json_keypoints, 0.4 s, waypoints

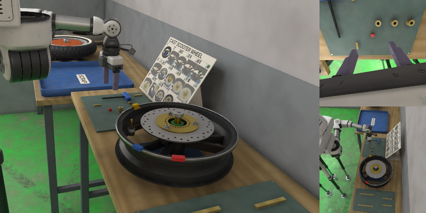R 543 328 121, 0 0 -100, 22 -98 0, 72. Base. Camera 249 -801 541, 38 83 -40, 92 -38 8
{"arm": {"points": [542.3, 327.0, 240.7, 532.5, 372.2, 120.9, 552.5, 282.8, 120.6]}, "base": [0.0, 0.0, 0.000]}

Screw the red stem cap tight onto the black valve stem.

{"arm": {"points": [543.7, 327.9, 167.2, 539.0, 350.2, 47.3, 548.7, 306.0, 47.2]}}
